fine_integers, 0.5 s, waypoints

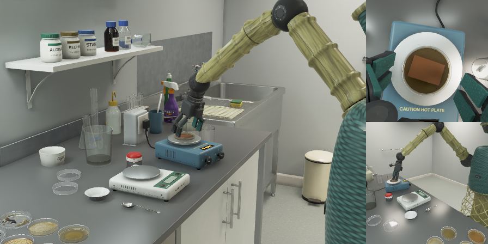R 857 -557 129, 31 -16 -94, -39 -92 3, 104. Camera 57 1207 671, 41 -88 -25, -91 -42 1
85694,-55683,12869,29362,-5883,5205,10358

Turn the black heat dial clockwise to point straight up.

81970,-53767,13935,28701,-5156,4568,10417
